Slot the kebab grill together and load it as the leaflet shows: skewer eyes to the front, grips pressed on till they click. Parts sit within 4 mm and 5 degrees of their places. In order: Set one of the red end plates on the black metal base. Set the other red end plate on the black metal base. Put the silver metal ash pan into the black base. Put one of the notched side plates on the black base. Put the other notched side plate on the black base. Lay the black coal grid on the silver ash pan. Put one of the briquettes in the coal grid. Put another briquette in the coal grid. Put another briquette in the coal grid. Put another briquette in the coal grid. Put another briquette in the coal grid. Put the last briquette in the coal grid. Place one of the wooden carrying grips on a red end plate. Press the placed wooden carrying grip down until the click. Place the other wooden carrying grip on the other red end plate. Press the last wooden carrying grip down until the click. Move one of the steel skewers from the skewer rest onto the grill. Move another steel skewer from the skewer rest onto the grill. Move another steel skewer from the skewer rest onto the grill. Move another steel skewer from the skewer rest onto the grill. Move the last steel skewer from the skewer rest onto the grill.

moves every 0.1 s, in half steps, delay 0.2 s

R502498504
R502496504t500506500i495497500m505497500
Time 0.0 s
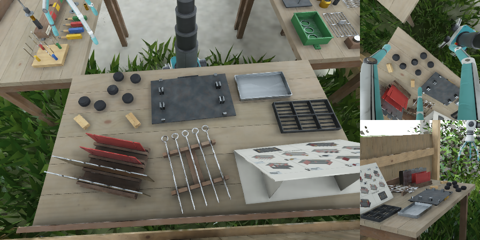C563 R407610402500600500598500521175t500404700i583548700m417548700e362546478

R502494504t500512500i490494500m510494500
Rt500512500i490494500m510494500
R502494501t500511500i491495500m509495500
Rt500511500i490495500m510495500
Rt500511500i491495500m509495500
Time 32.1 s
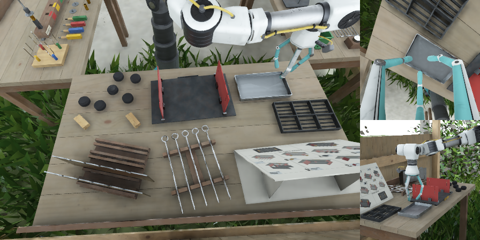C563 R603650380504600500400504492049t500469699i527515699m473515700e513581365

Ri518511502m482510502
Rt500502500i518511501m482510501
Ri518511500m482511500
Ri516509499m483510499
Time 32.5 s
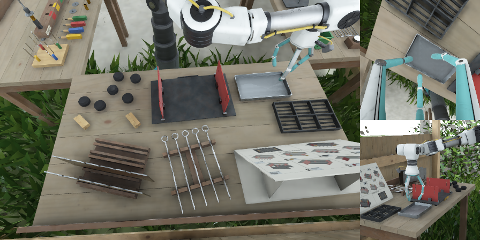C563 R603650380504600500400504492070t500470699i541524701m459523701e512581365

Ri512507500m487508500
Ri508504500m491505500
Ri506503500m493504500
Ri506503500m493504500
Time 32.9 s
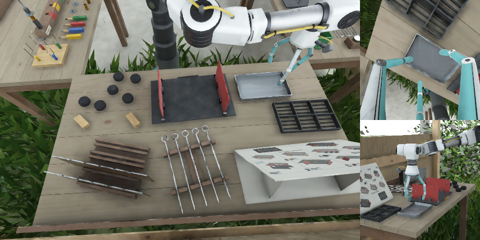C563 R603650380504600500400504492099t500471699i560535701m440535701e512581365

Ri505503500m494504500
Ri505503500m494503500
Ri505503500m494503500
Ri505503500m494503500
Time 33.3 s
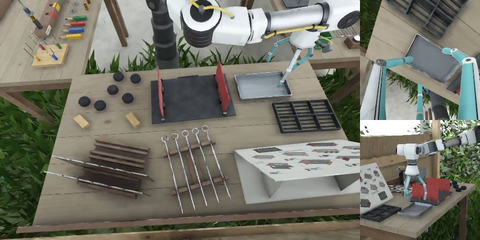C563 R603650380504600500400504492111t500471699i567539701m431540701e512581365

Ri505503500m494503499
R499500502i505503500m494504499
R497518501i505503500m494504499
R496540500i505503499m495503499
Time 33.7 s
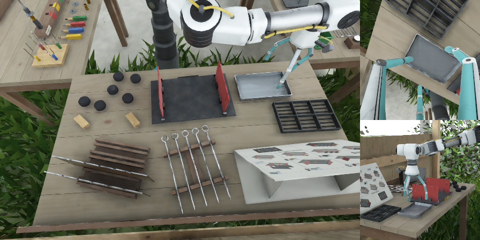C563 R603650380504600500400504492123t500471699i574543701m423544700e512581365

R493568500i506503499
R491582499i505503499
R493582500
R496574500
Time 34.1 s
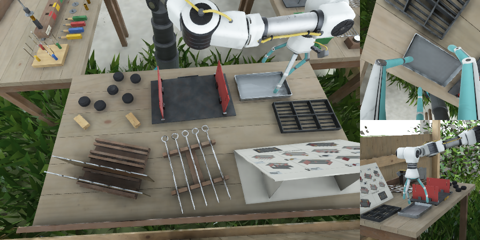C563 R603657380504600500400504492133t500471699i582547700m417548699e512583365

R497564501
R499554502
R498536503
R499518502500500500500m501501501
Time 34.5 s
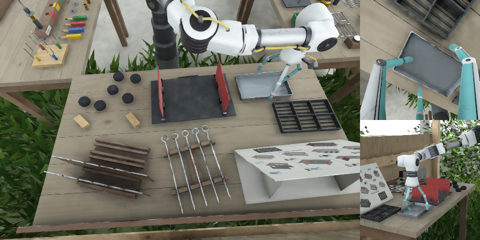C563 R602669380504600500400504492134t500471699i584548699m417548699e511589367

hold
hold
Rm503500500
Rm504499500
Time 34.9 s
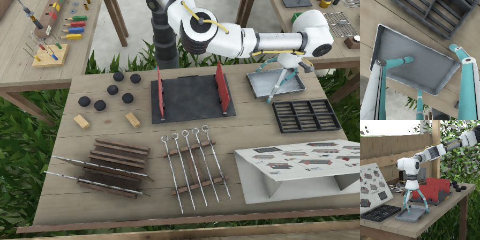C563 R602672380504600500400504492136t500471699i584548699m415549699e511591368

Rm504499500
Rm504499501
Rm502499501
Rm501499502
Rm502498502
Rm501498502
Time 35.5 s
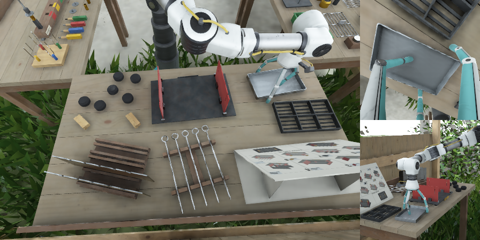C563 R602672380504600500400504492134t500471699i584548699m419548699e511591368

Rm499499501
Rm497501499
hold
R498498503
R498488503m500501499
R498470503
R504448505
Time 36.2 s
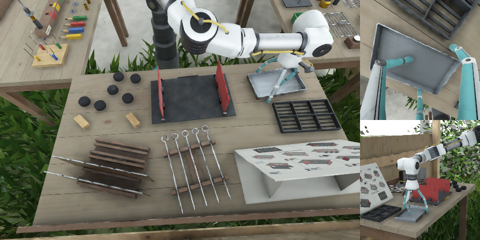C563 R602672380504600501400504492135t500471699i584548699m416548700e511591368

R514432508500498500500
R530432513500494500500
R545442517500492500500
R559462523500488500500
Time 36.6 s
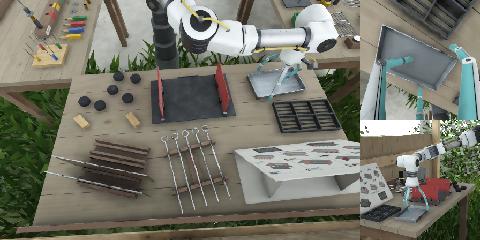C563 R603667380504600501400504492135t500471699i584548699m416548699e511588367

R568482526500488500500
R565504527500488500500
R552524522498490499500
R533540515
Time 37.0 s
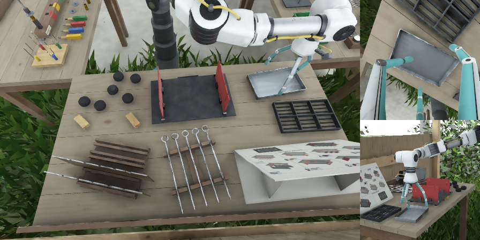C563 R611660383503600501401503487135t500471699i584548699m416548699e519584372

R517548507498496499500
R506552506
R502550504
R498540503
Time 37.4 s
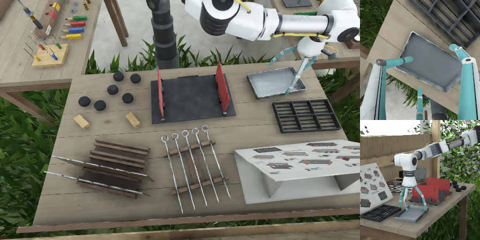C563 R618665385503600501402503483135t500471699i584548699m416548699e526584380

R499522502
hold
hold
hold
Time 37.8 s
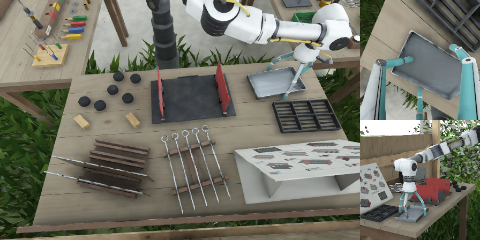C563 R618672385503600501402503482135t500471699i584548699m416548699e527587382

R498498503
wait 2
Rt500498500i497498500m503498500
Ri492496500m508496500
Rt500498500i489494500m511494500
Ri490494500m510494500
R495498501i490494500m510494500
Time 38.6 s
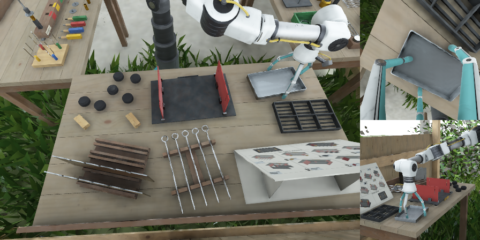C563 R618672385503600501402503482129t500470699i579546700m421546700e527587382

R490496501t500503500i495497502m505497502
R487496502t500514497i482491504m518491504
R484496500t500524493i465482504m535482504
R484498500t500527490i453476501m547476501
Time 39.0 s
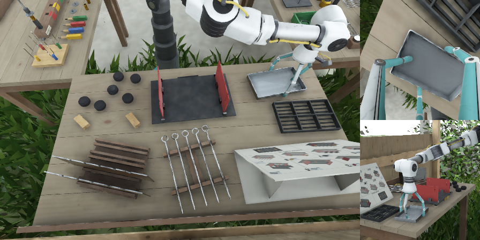C563 R618673385503600501402504482118t500469699i573540699m427540699e526587381

R484498500t500516494
R486498501t500505498
R486498501
R488498500i453489500
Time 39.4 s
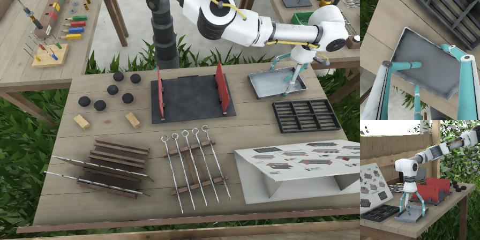C563 R615672385503600501402503482089t500500690i571527701m429527701e524588379

hold
hold
hold
hold
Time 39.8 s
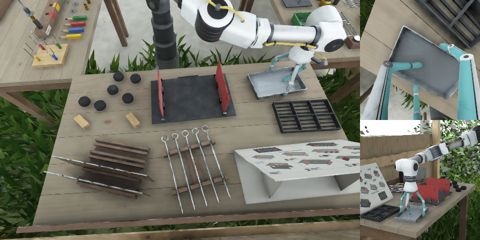C563 R614672385503600501402503482087t500499690i571524701m429524701e523588377

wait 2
Rt500481507i472494502m528494502
hold
Rt500480506
Rt500481504
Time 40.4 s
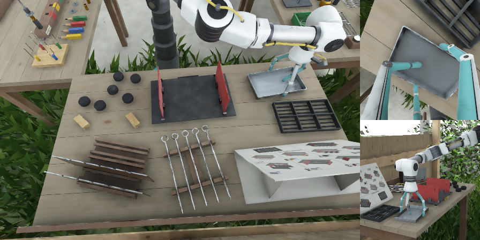C563 R614672385503600501402503482092t500494692i571524701m429524701e522588377

Rt500483502
Rt500488501
hold
hold
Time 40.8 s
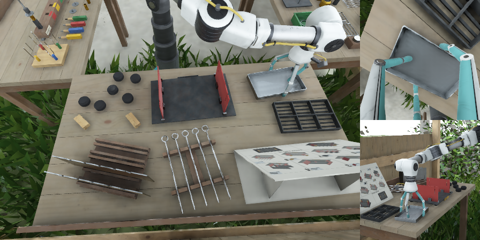C563 R614672385503600501402503482111t500465700i572524701m429524701e522588377

hold
R498478503
R498454503
R496420502
R490390501
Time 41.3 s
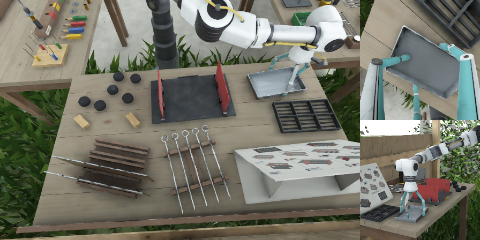C563 R614672385503600501402503482114t500460700i572524701m429524701e522588377

R478370498
R465360496t500499499
R444362493
R425372489499502502500
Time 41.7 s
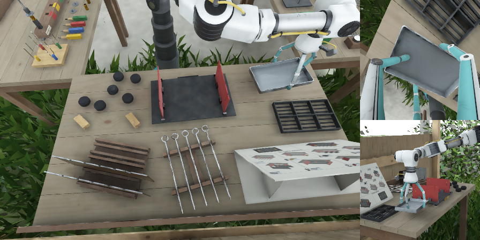C563 R612656384504600501402504482114t500460700i572524701m429524701e521583373

R404388485t500499501
R387404482500504504500
R374424481
R366440479500504504500
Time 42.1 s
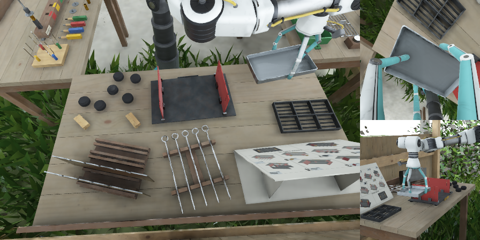C563 R601637382504600500402504483115t500459699i572524701m429524701e513576363

R360456478
R356468476500504504500
R354480477
R353488478501504505500
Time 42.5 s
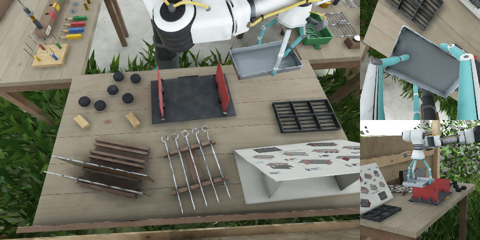C563 R580628378504600500401504485115t500459700i572524701m429524701e497573352

R353494478
R353496478500504504500
R354500477500504504500
R354506477
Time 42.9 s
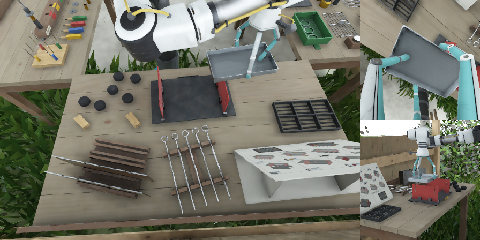C563 R557627374502600500401502487115t500459700i572524701m429524701e477572345

R356516476501504503500
R360528478501504503500
R372542480
R391554484500502504500
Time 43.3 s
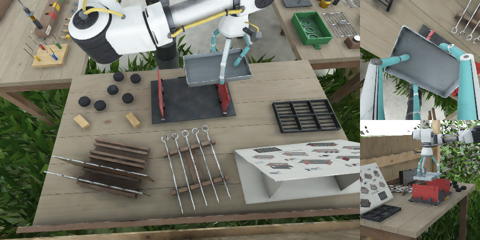C563 R535629369502600500401502489115t500459700i572524701m429524701e454570342

R418568489500502504500
R446580494
R470594499t500501500
R486600501t500502499
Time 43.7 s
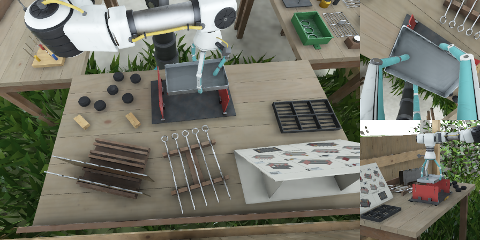C563 R518639366501600500401501490115t500459700i572524701m429524701e434565343

R494592503t500503499
R498572503
R498544503
Rt500499501
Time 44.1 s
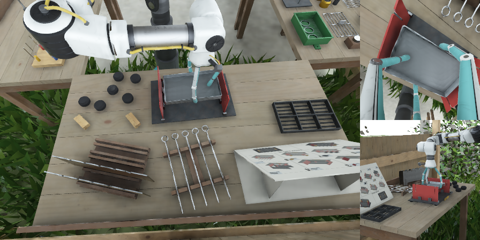C563 R516654366500600500400500490113t500461699i572524701m429524701e431567344

hold
hold
hold
R501508503
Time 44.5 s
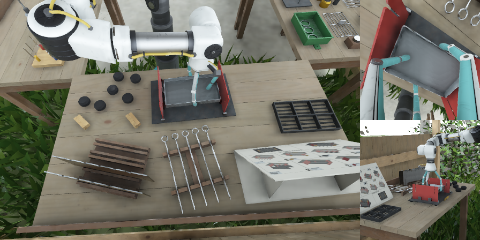C563 R516659366500600500400500490114t500461700i572524701m429524701e431569344

R502522504499500502500
R502536504
R502540504
R501540503499500502500
R498534503
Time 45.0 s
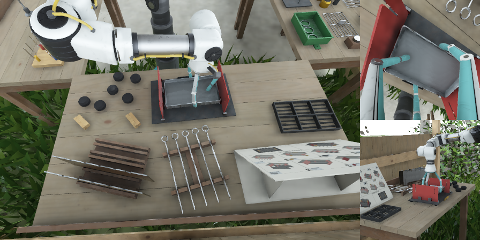C563 R516662366500600500400500490114t500461700i572524701m429524701e432570344

R498522503
hold
hold
hold
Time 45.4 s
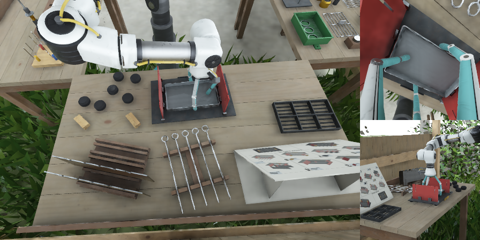C563 R516668366499600500400499490114t500461700i572524701m429524701e434572344

Rt500499500
hold
Ri506503500m493504500
Ri500500502m499500502
Ri497498503m502498503
R499500502i500500502m499500502
R501498503i504502501m495503500
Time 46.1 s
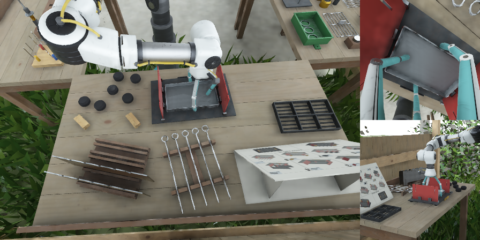C563 R516668366499600500400499490118t500460700i574525702m425525702e434572344

Ri507504499m491507498
R499500502i508511498m491512498
Ri507516497m494515497
R499500502i505516498m498514498
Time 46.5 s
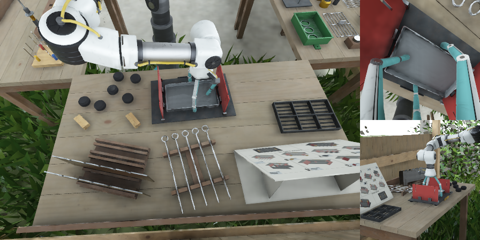C563 R516669366499600500400499490124t500460700i577527703m421528703e434573344

Ri502510498
Rm500504499
hold
Rm500501500
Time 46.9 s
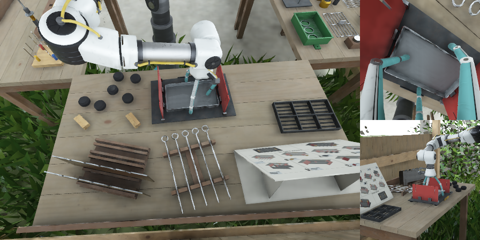C563 R516669366499600500400499490142t500460700i584545700m416545700e434573344

Rt500500499
hold
R500494504i500501500
R500482504t500500501m501501500
R500468504i499501500
R499456502
R499454502
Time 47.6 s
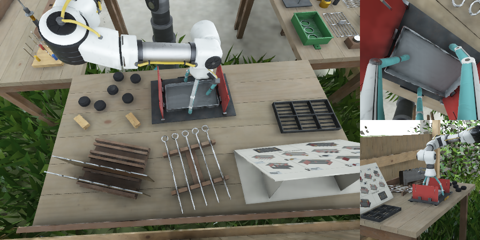C563 R516668366499600500400499490143t500460699i584547699m416547700e434573344

R499464502
hold
hold
hold
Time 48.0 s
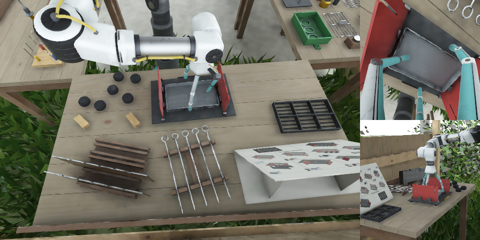C563 R516662366499600500400499490142t500460700i583548700m417548700e433571344

hold
R497474501t500503500i498499500m502499500
R493450496500498500500t500509500i493496500m507496500
R483420485500492500500t500513500i490494500m510495500
R469404475500486500500t500513500i490495500m509495500
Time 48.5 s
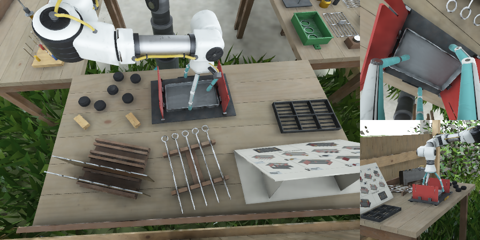C563 R516661366499600500400499490140t500461700i582547700m417548700e433570344

R449398456500478500500t500513500i490495500m509495500
R432400439500470500500t500506500i490495500m509495500
R413412423500462500500t500505500i491494500m509495500
R403426413500456500500i491494500m509495500
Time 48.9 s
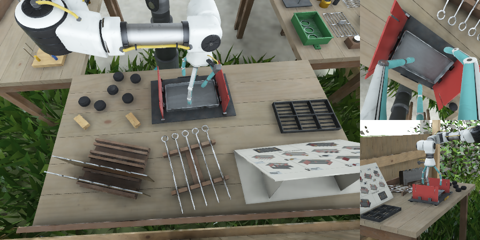C563 R512648362499600500401499484109t500478700i569540700m430541700e426564345

R395442406500454500500i491494500m509495500e394424554
R393454402500452500500i490495500m509495500
R390464398500452500500i490495500m509494500
R389472397500450500500i490495500m509494500
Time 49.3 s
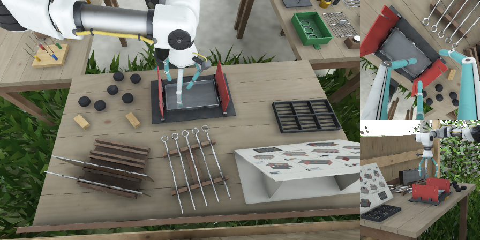C563 R498636349499600500407499463087t500483700i556532700m442534700e411551351

R387478396500450500500i490494500m510494500
R386482398500450500500i490494500m510495500e444466548
R386486398500450500500i490494500m510494500
R386488398500448500500i490494500m510494500
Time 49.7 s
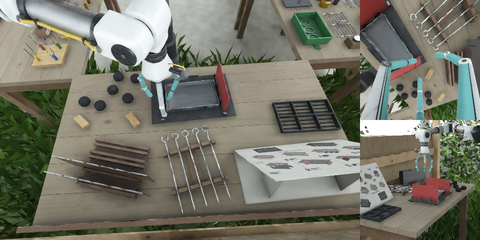C563 R481631333500600500420500441067t500483700i544525700m454526700e398542360

R387488396500448500500i489494500m511494500
R387488396500448500500i489494500m511494500
R387488396498450499500i489494500m511494500
R388488399498450499500i489493500m511493500e494510503
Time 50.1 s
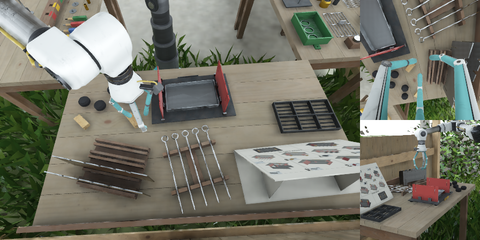C563 R464630316500600501438500421047t500483700i530518700m467519700e391538366

R393488402497452501500i495497500m510494500e499516497
R399488411499454502500i496497500m505497500e506520490
R418490426499462502500m503498500
R437492445499470502500
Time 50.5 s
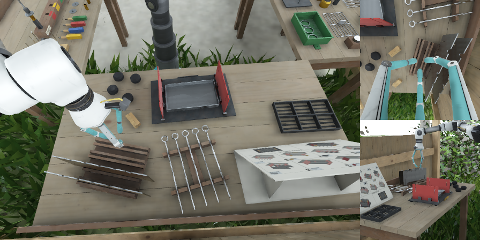C563 R446628300500600501461501408026t500483700i517510700m482511700e389538368

R464494467
R481496484
hold
hold
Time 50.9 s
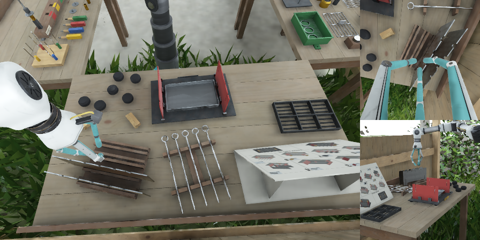C563 R435627289500600501478501402022t500483700i516509700m484509700e390540366

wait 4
R502496504
hold
hold
hold
R500510488
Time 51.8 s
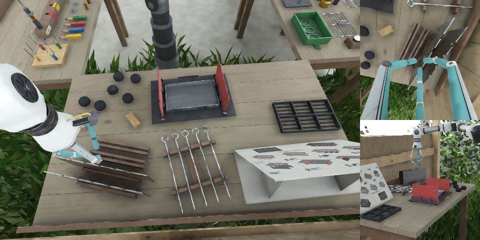C563 R434627288500600500480500402022t500483700i516509700m484509700e390540366

R496526475
R495546462
R493562461501498498500
R493574473
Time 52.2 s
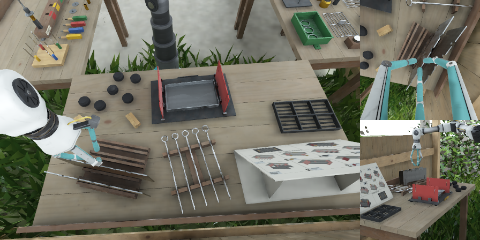C563 R434629286500600500480500402022t500483700i516509700m484509700e391541365

R496580486498498499500
R498574496
R499562502
R500540504
